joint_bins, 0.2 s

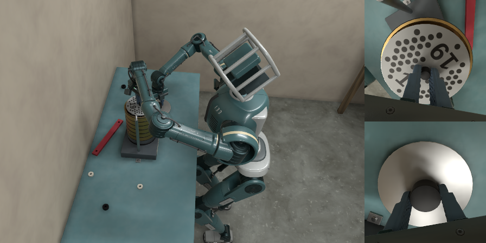R joints 93 63 -117 106 -96 66 -86, 418 -321 27, 0 0 -100, -77 -64 0, 43. L joints 103 -3 -86 64 100 -99 119, 476 -77 274, 0 0 -100, 76 -64 0, 14. Torso joints 325. Base. Camera 265 1007 1353, 0 -67 -74, -100 -6 5

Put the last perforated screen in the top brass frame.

128 128 128 128 128 128 128 77 127 129 124 129 129 132 128 0 128 128 128 128
